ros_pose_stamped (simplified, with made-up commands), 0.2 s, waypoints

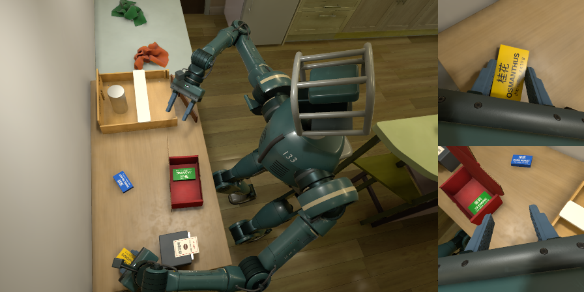R 390 -256 987, 56 48 -68, 66 -75 1, 57. L 665 160 830, 35 -46 -82, -79 -61 0, 46. Base. Camera 548 306 1817, -27 -41 -87, -93 33 14
right_pose: {position: {x: 0.3896, y: -0.2557, z: 0.9869}, orientation: {x: -0.856, y: -0.325, z: -0.379, w: 0.136}}
right_gripper: {position: 0.0572}
left_pose: {position: {x: 0.6649, y: 0.1599, z: 0.8299}, orientation: {x: 0.855, y: -0.420, z: 0.273, w: 0.134}}
left_gripper: {position: 0.0460}
base: {forward: 0.0000, left: 0.0000, turn_left: 0.000}

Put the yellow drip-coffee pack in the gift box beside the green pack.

left_pose: {position: {x: 0.6617, y: 0.1594, z: 0.8491}, orientation: {x: 0.855, y: -0.413, z: 0.282, w: 0.135}}
left_gripper: {position: 0.0434}
